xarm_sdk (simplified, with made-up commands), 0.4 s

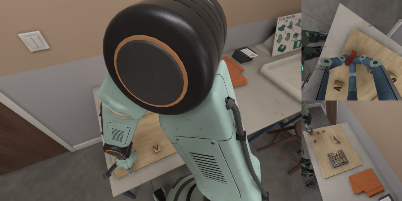R 227 209 51, 0 0 -100, 100 -3 0, 12, tips 0 -17 146, 9 8 144, -9 8 144. Base. Camera 41 181 711, 56 -25 -79, -40 -92 0
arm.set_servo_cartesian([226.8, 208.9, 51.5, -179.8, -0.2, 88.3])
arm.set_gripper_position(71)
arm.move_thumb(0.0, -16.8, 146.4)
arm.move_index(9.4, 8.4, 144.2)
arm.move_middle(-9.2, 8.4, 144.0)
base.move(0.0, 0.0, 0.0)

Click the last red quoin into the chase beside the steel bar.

arm.set_servo_cartesian([244.2, 140.5, 82.8, -179.7, -0.1, 99.1])
arm.set_gripper_position(0)
arm.move_thumb(0.0, -5.9, 141.7)
arm.move_index(2.2, 1.0, 139.3)
arm.move_middle(-2.0, 0.9, 139.3)
base.move(-0.1, 0.0, 0.0)
